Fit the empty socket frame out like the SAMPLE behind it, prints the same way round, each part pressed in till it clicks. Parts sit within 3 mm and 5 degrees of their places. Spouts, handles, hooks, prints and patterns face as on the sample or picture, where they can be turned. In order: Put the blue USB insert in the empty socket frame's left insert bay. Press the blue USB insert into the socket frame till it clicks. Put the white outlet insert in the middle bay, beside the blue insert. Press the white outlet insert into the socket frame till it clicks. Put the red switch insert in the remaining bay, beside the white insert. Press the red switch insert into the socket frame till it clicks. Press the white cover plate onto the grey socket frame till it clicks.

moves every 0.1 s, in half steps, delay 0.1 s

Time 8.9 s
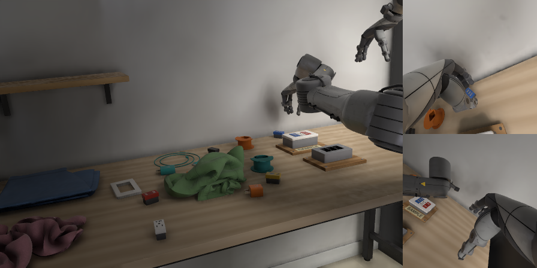C515 R662518565500600500464500593104t509490633i525612635m507613635r489613631e744512528 L600572609502600501539500408041t514477634i525421635m507421635r489456571e589535498

L473494503495546520500
L473502503497546520500
L475508500499546521500
L478516496499546521500
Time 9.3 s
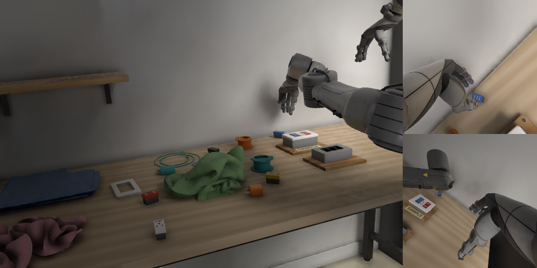C515 R662518565500600500464500593104t509490633i525612635m507613635r489613631e744512528 L595573611487599500505500400042t514478634i525420636m507420635r489456571e590534498

L482522496502546520500
L487524495503546520500
Re497502501 L490528492505546521500e451522493
L494530492506546519500
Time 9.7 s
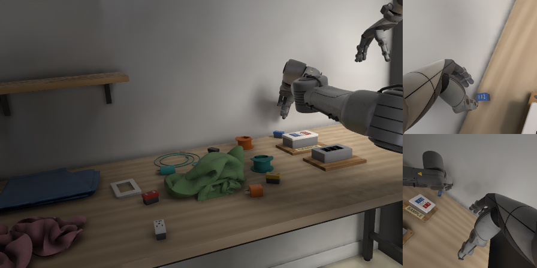C515 R662518565500600500464500593104t509490633i525612635m507613635r489613631e744512528 L591578612473596508471500404042t514478634i525420636m507420635r489456571e581537497

L495530490507546517500
L497526490510542514500
L498522493509534512500
L498516493506524508500
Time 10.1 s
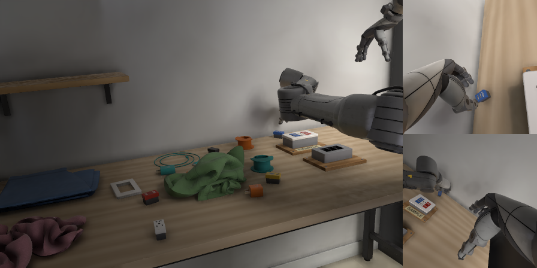C515 R662518565500600500464500593104t509490633i525612635m507613635r489613631e744512528 L590584612466591523444500417042t514478634i525420636m507420635r489456571e571543495

L500508494502514505500
L500502494502506501500
hold
hold
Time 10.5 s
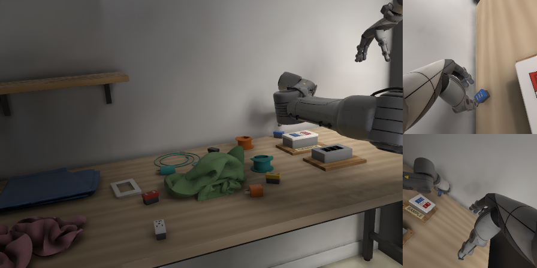C515 R662518565500600500464500593104t509490633i525612635m507613635r489613631e744512528 L590585612466590527438500421042t514478634i525420636m507420635r489456571e569544494

L499498496
hold
hold
L496508499500502500500
L491520501t500498500i500502500m500501500
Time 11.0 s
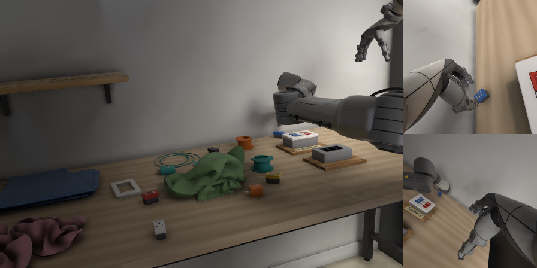C515 R662518565500600500464500593104t509490633i525612635m507613635r489613631e744512528 L590586612466590527438500422042t514478634i525420636m507420635r489456571e569544494

L488530504t500497500
L485532507t500492499i500504499m500503499r500500498
L487530506t500498500i500503500m500502500r500501500
L490526503i500501500m500501500r500500501
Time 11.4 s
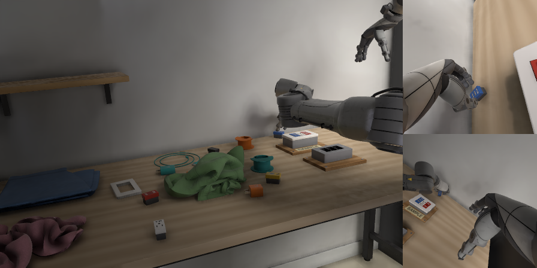C515 R662518565500600500464500593104t509490633i525612635m507613635r489613631e744512528 L588593614466590527437500422034t515473633i525424635m507422635r489457570e574547495

L492520499t500495500i500503500m500503500r500500499
L492512497t500499500i500502500m500502500r500499500
L495506496t500501500i501500500m500499500
Lt500495499i500504500m500503500r500500499
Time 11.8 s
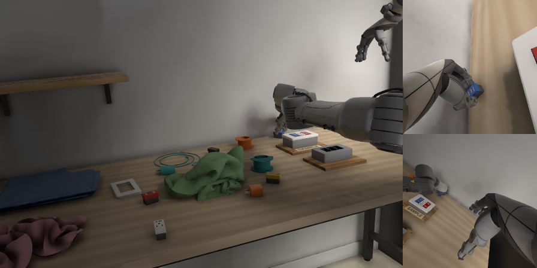C515 R662518565500600500464500593104t509490633i525612635m507613635r489613631e744512528 L586597615466590527438500422031t515472634i525426635m507424635r489456571e577549496

Lt500501500i500501500m500501500r500500501
Lt500498500i500503500m500504500
Lt500499501i500504500m500506500
Lt501496501m500509501
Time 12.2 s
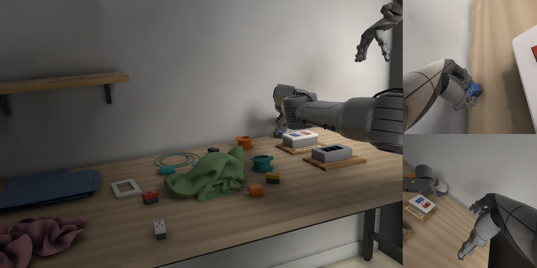C515 R662518565500600500464500593104t509490633i525612635m507613635r489613631e744512528 L586597615466590527438500422026t515470634i526429635m507428635r489456572e577549496

Li500505500m500504500
Lt500499500i500501500m500500499
Lt501491498i500503499m500502498r500500498
Lt501484495i499506498m500506497r500500497
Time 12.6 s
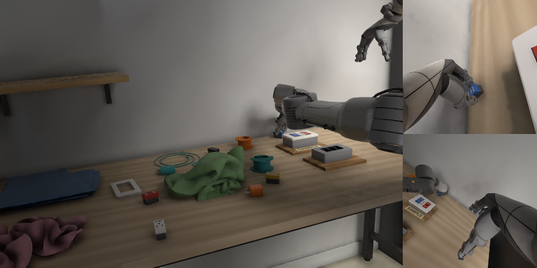C515 R662518565500600500464500593104t509490633i525612635m507613635r489613631e744512528 L586597615466590527438500422023t515470635i526431636m507431635r489456572e577549496

Lt502481494i499508497m500509497r500500497
Lt501483494i499509497r500500497
Lt501483495i498510497m499510497r500500497
Lt501483495r500500497
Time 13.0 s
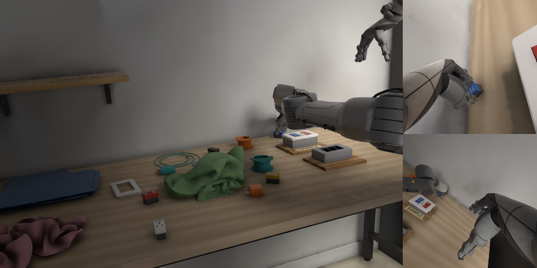C515 R662518565500600500464500593104t509490633i525612635m507613635r489613631e744512528 L586597615466590527438500422020t516467634i526432635m507431635r489456568e577549496

Lt501483495r500500497
Lt501482495r500499497
Lt501482495r500499497
Lt501482495r500499497
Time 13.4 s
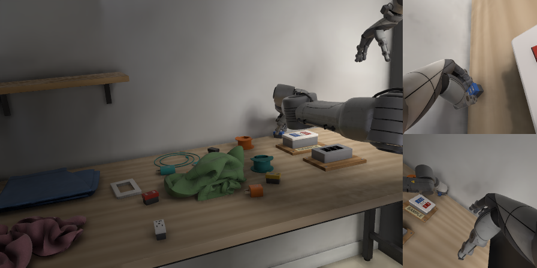C515 R662518565500600500464500593104t509490633i525612635m507613635r489613631e744512528 L586597615466590527438500422020t516468634i525432635m506432635r489455563e577549496

Lt501482495m500508497
L499496491t501482495r500499498
Lt501482495
Lt501482495r500499499
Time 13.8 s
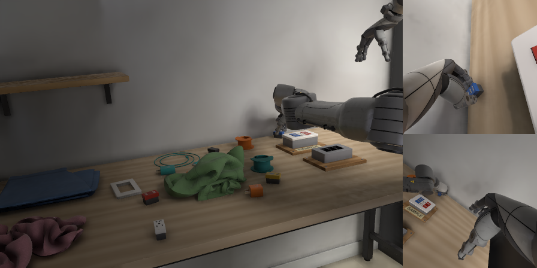C515 R662518565500600500464500593104t509490633i525612635m507613635r489613631e744512528 L586597615466590527438500422020t516468634i525432635m507432635r489454561e576549495

Lt501482495
Lt501482495
L500490494t501482494
L500476494t501482494i499509498
L500454494500494500500t501482494
L500428494500482500500t501482494
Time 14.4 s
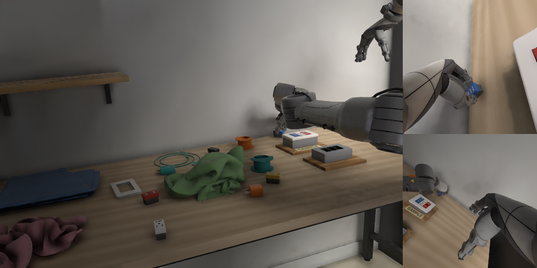C515 R662518565500600500464500593104t509490633i525612635m507613635r489613631e744512528 L586595615466590527438500422020t516468634i525432635m507432635r489454560e576548495

L502410488500466500500t501482494i499509497
L508406477500450500500t500482495e509450505
L511418462499440502500t500482495
L515432440499436502500t500482494
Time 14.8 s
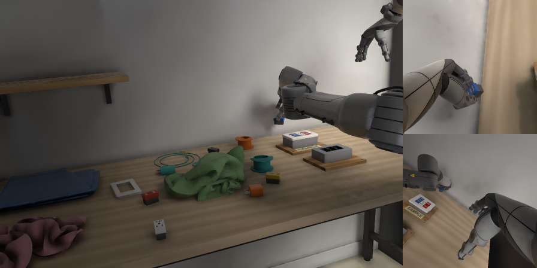C515 R662518565500600500464500593104t509490633i525612635m507613635r489613631e744512528 L587576612460590516463500407020t516468634i525432635m507432635r489454560e575537496

L519456422500434500500t500482494
L521478412500432500500t500482494
L522492408500432500500t500482494
L523498406497432501500t500482494
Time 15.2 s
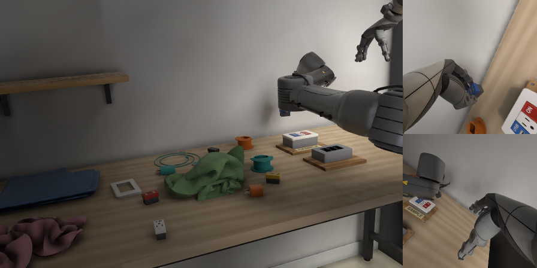C515 R662518565500600500464500593104t509490633i525612635m507613635r489613631e744512528 L591568595457590496511501401020t516468634i525432635m507432635r489454560e571535495

L523502406496432501500t500482494e525506507
Re500498500 L523502406496434501500t500482495e529502508
L523500406496434501500t500482495e526476505
L523500406496434499500t500482495e518422498
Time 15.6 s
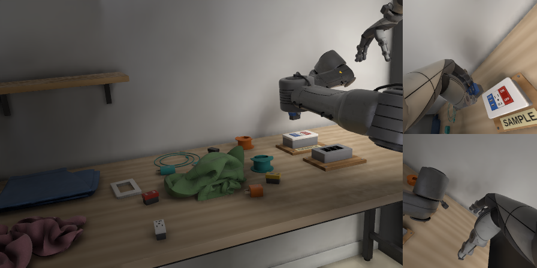C515 R662518565500600500464500593104t509490633i525612635m507613635r489613631e744512527 L596568575464590477556501417020t516468634i525432635m507432635r489454560e574533495

L521498406498432499500t500482494e522378491
L518496402496432501500t500482494e533376484
L516496402496432499500t500482494e538396484
L518498402496432499500t500482494e534420482
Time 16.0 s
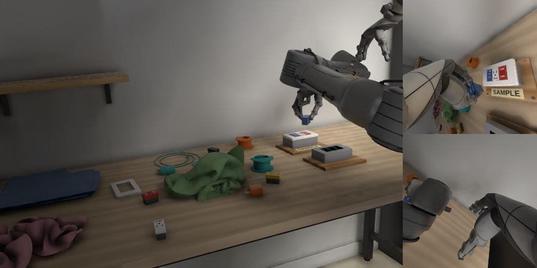C515 R662518565500600500464500593104t509490633i525612635m507613635r489613631e744511527 L600568557477590464586502448020t516468634i525432635m507432635r489454560e576514493

L517504404497432497500t500482495e529432483
L518514407497432497500t500482495e530440481
L514528418496436499500t500482495e533456486
L511546438498442499500t500482494e534478495
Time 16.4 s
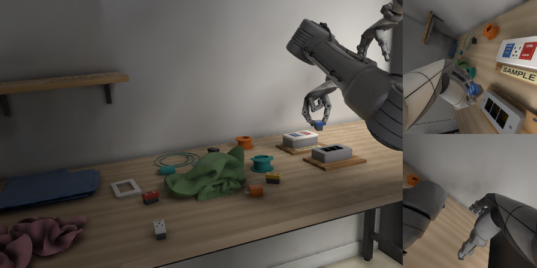C515 R662518565500600500464500593104t509490633i525612635m507613635r489613631e744512528 L605570535500591458600501501020t516468634i525432635m507432635r489454560e583495487

L507548462499454497500t500482494e529494502
L502538482499470497500t500482494e523508508
L500522494498484499500t500482494e514512507
L499508496t500482495e508512507
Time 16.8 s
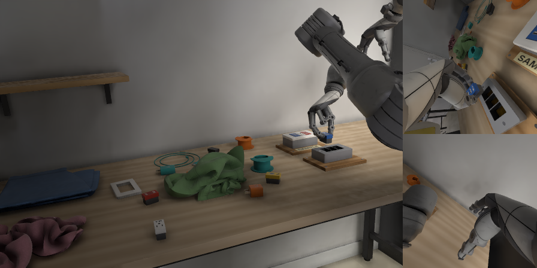C515 R662518565500600500464500593104t509490633i525612635m507613635r489613631e744511528 L607579528512590459595501530020t516468634i525432635m507432635r489454560e587494488

Lt500482495e503508503
L499498496501500498500t500482495
Lt500482494
Lt500482494
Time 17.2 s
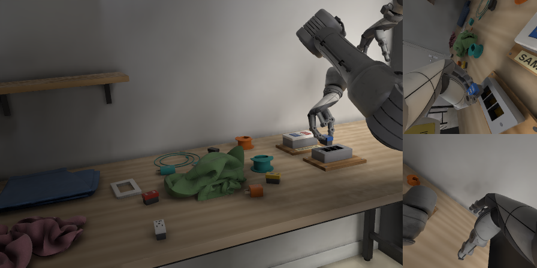C515 R662518565500600500464500593104t509490633i525612635m507613635r489613631e744511528 L607580528513590459595500531020t516468634i525432635m507432635r489454560e587494487

Lt500482494
Lt499482494m500509496
Lt499483494
Lt499482495
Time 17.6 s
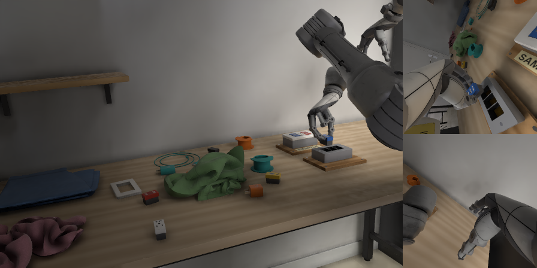C515 R662518565500600500464500593104t509490633i525612635m507613635r489613631e744512528 L607580528513590459595500531020t516468634i525432635m507432635r489454560e587494487

Lt499482495
Lt499482495
Lt499482495m499508497
L497500501t499482495
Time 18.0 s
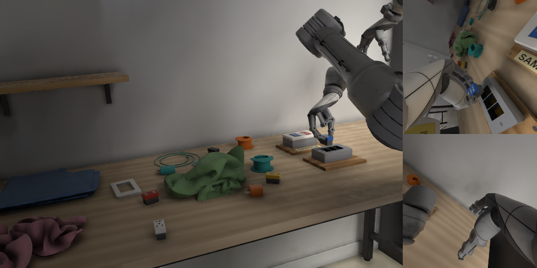C515 R662518565500600500464500593104t509490633i525612635m507613635r489613631e744512528 L607580528513590459595500531020t515468634i525432635m507432635r489454560e587494487

Lt499482495
Lt499482495
Lt499482495
Lt499482495
L501498498t499482495
L502502501t499482494
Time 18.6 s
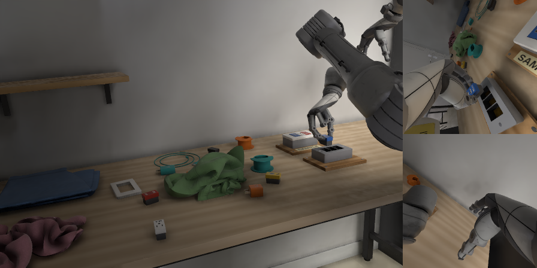C515 R662518565500600500464500593104t509490633i525612635m507613635r489613631e744512528 L607580529513590459595500531020t515468634i525432635m507432635r489454560e587494488

L502506501500498500500t499482494
L500512500t499482494
L499516497t499482495
L499520497t499482495
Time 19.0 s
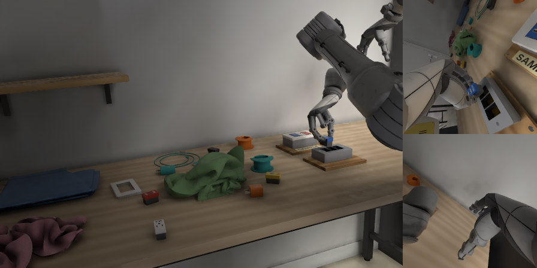C515 R662518565500600500464500593104t509490633i525612635m507613635r489613631e744512528 L607582529514590459595501532020t516468634i525432635m507432635r489454560e588495488

L499522497t499482495
L499520497t499482495
L499518497t499482495
Lt499482494
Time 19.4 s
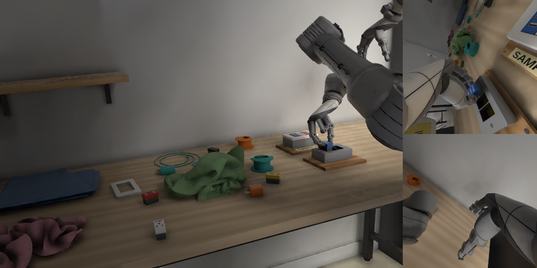C515 R662518565500600500464500593104t509490633i525612635m507613635r489613631e744511528 L607587529513590459595501532020t515468634i525432635m507432635r489454560e588499490

L499502497t499482494
Lt499482494
Lt499482495
Lt499486496i500506498m500506498
Lt500495499i500502499m500502499
Lt500501500i500499500m500499500
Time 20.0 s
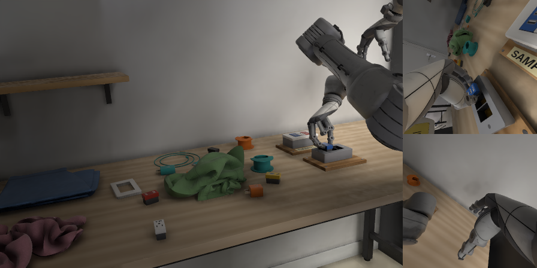C515 R662518565500600500464500593104t509490633i525612635m507613635r489613631e744512528 L607588529513590459595501532021t515468634i526432635m507432635r489454560e588499490

hold
Li500499500m500499500
Lt500501500i500499500m500499500
Lt500503500i500496500m500497500
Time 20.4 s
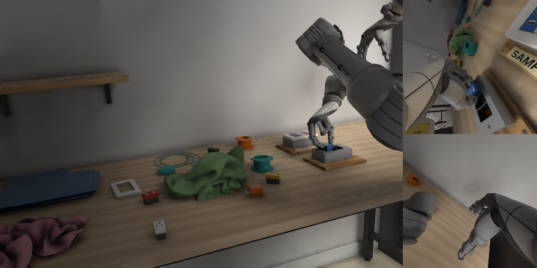C515 R662518565500600500464500593104t509490633i525612635m507613635r489613631e744512528 L607588530513590459595501532024t515470634i525431635m507430635r489454560e588499490

Lt499504500i500495500m500496500
Li500494500
Lt500501500
hold
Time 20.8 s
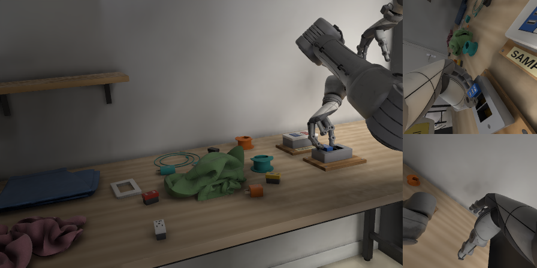C515 R662518565500600500464500593104t509490633i525612635m507613635r489613631e744512528 L607588530513590459595501532032t515474634i525425635m507426635r489454560e588499490

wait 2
Li500500501
L499496496502500501500t500502500i500498501m500498500r500501503
L503486492520500505500t499505500i500493501m500494500r500502506
L508476490536500511500t499508500i500490500m500491500r500503507
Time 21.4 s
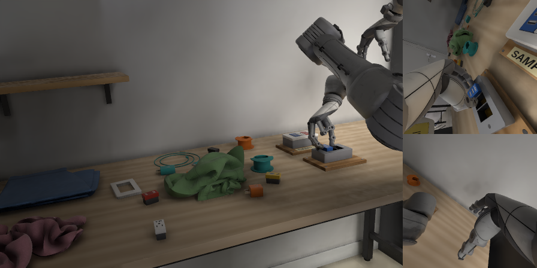C515 R662519565500600500464500593104t509490633i525612635m507613635r489613631e744512528 L607587529512592464595500532036t514475634i525422636m507424635r489455563e587496489

L520472492547500517500i500494500r500502507e525430466
L529478495549500517500m500496500e542440470
L534492501538500513500r500500503e543464481
L530504506523500506500
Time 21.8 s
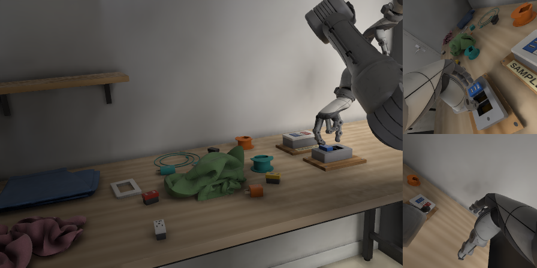C515 R662518565500600500464500593104t509490633i525612635m507613635r489613631e744512528 L613583530501600495595500532049t513481634i525416636m507417635r489457570e594483482

L519512507
L508514501504500501500r500500501
L501516496
L499520496
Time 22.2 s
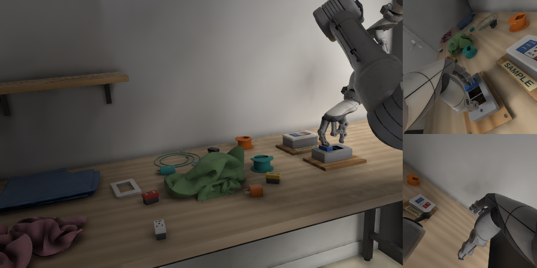C515 R662518565500600500464500593104t509490633i525612635m507613635r489613631e744511528 L615586532499600501595501532049t513482634i525416636m507417635r489457571e597484483

L499526497
L499532497m500499501
L499532497i501500500
L499530497498500493500
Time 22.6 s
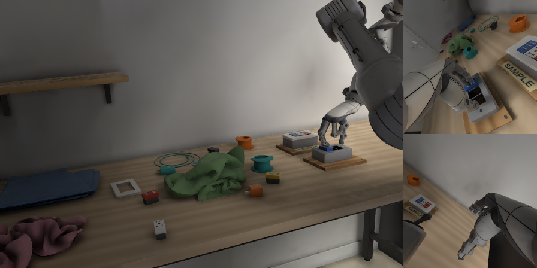C515 R662518564500600500464500593104t509490633i525612635m507613635r489613631e744512528 L615586531496600501595503532049t513482634i525417635m507417634r489457571e599485483

Lm500498502
Lm500498503
L501526498t500502500i501497501m500495503
L501508498t499505500i501493502m500491503
L499488497i501492502m500490503
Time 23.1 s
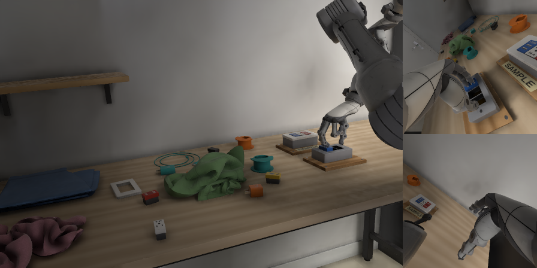C515 R662518565500600500464500593104t509490633i525612635m507613635r489613631e744512528 L615586531496600500595504532050t513483634i526416635m507417634r489457571e599485483

L495474496i500493501m499490503
L489458494502502494500i500498500m499494501
L471442487501506496500i499501499m500502499
L445436482501512498500i500502499m500504498
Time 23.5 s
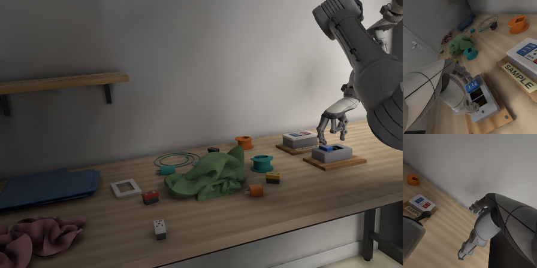C515 R662518565500600500464500593104t509490633i525612635m507613635r489613631e744511528 L614580531500600500595500531063t512487634i526409636m506407637r489457571e593479479

L418452479500518500500e437458461
L400476477500524500500i500501500m500502499e427466459
L394490477500526500500
L392496475500526500500
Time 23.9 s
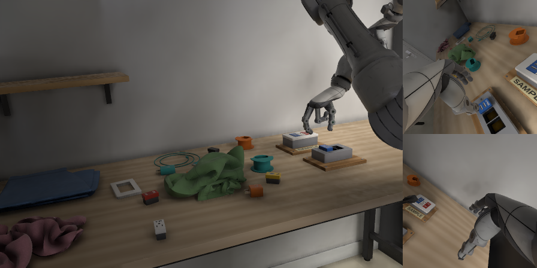C515 R662518565500600500464500593104t509490633i525612635m507613635r489613631e744511528 L596572528500600500599500516060t512487634i526411635m506411635r489457571e577470469

L393498473499526502500
L393500473499526502500
L390500474500526500500
L390500474500526500500e398514440
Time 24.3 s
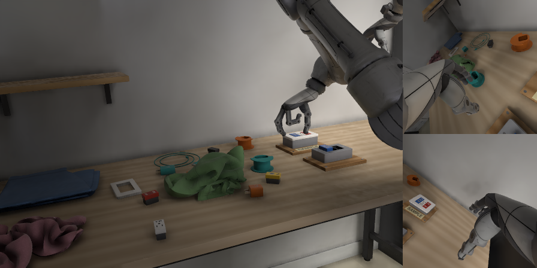C515 R662518565500600500464500593104t509490633i525612635m507613635r489613631e744512528 L575572523500600500600500499059t512487634i526411635m506411635r489457571e563469461

L392498475500526500500e377540435
L392498475502526501500e371556427
L392500470502526501500e377564416
L394500464502526501500e397560408
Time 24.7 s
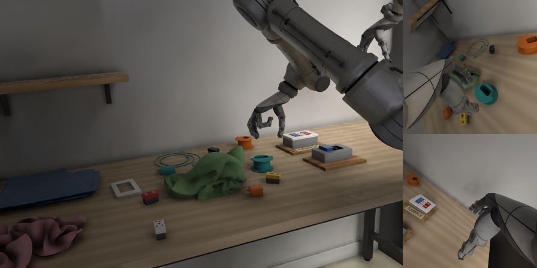C515 R662518565500600500464500593104t509490633i525612635m507613635r489613631e744512527 L552571518501600499598499479059t512487634i526411635m506411635r489457571e537475446

L400500454502526501500e410562396
L407498444502526501500e424558386
L417498430500526500500e435560377
L424500420500526500500e447562369
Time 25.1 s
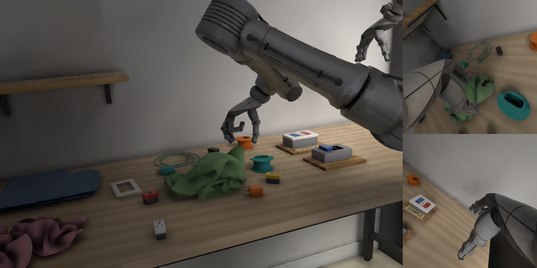C515 R661518565500600500464500593104t509490633i525612635m507613635r489613631e744512527 L528571508500600500591500458059t512487634i526411635m506411635r489457571e513491416

L431500412502526501500
L437498408500526500500
L442498405500528500500
L442498407500528500500
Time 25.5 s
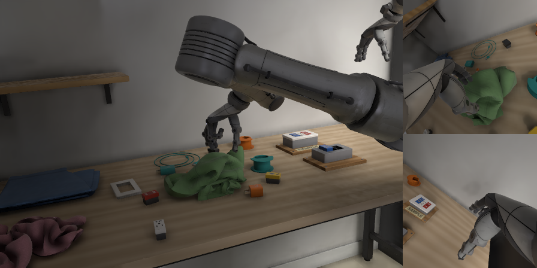C515 R661518565500600500464500593104t509490633i525612635m507613635r489613631e744512528 L513571489500600500581500441059t512487634i526411635m506411635r489457571e508504384

L442500407500526500500
L442500407499526502500
L442498407499526502500e536568387
L442498407500526500500
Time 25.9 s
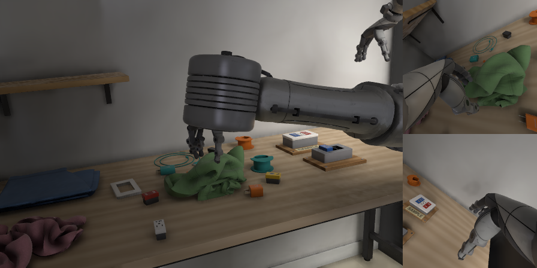C515 R661518565500600500464500593104t509490633i525612635m507613635r489613631e744512528 L500572469500600500567500426059t512487634i526411635m506411635r489457571e514519357

L442498407500526500500
L442498407497526501500e543548433
L442498407497528501500e539546444
Re494502504 L442500407498528499500e538538454
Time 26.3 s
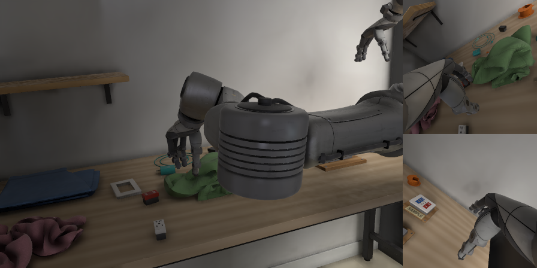C515 R661518565500600500464500593104t509490633i525612635m507613635r489613631e744512528 L487572449500600500551500414059t512487634i526412635m506411635r489457571e524531340

L444506408500528500500e530530464
Re497506501 L447518411497526501500e526514473
Re498496499 L456532431499524502500e519484483
L469548451499520502500e509466493
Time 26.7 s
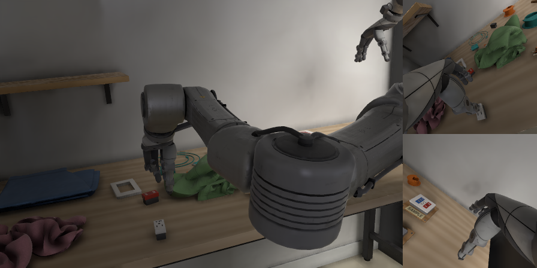C515 R661518565500600500464500593104t509490633i525612635m507613635r489613631e744512528 L475575430500600501533500406059t512487634i526412635m506411635r489457571e530534333

L484544473497514501500e503472499
L496530488497510501500e496482505
L501514496e496488505
Le500498500
